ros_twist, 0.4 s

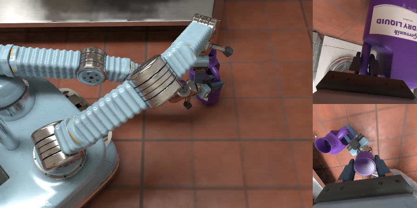R 585 -251 331, -1 0 -100, -69 -72 0, 57. L 703 -266 162, 87 -17 -46, 20 98 0, 26. Camera 5 -682 1341, 33 38 -86, 72 -70 -3

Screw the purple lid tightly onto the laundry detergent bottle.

right_twist: {linear: {x: 0.166, y: 0.124, z: -0.005}, angular: {x: -0.01, y: 0.01, z: 0.52}}
right_gripper: {position: 0.048}
left_twist: {linear: {x: 0.000, y: 0.000, z: 0.000}, angular: {x: 0.00, y: 0.00, z: 0.00}}
left_gripper: {position: 0.000}
